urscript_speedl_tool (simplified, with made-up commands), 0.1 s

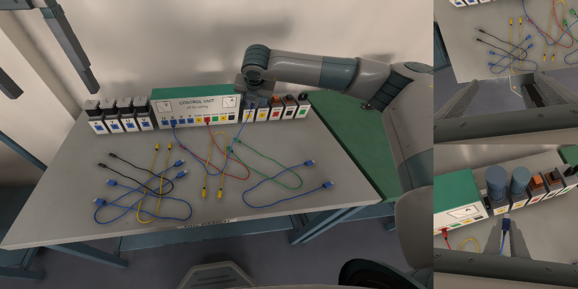R 149 432 595, 17 86 47, 94 1 -34, 17. L -302 173 288, 0 100 0, 99 0 12, 128. Base. Camera 595, 0 75 66, 100 0 0

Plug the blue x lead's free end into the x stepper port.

right: speedl(in_tool([-0.002, -0.082, -0.225, 0.35, -0.03, -0.62]), a=5)
right: rq_move(255)
left: speedl(in_tool([0.000, 0.000, 0.000, 0.00, 0.00, 0.00]), a=5)
left: rq_move(0)
set_base([0.000, 0.000, 0.00])
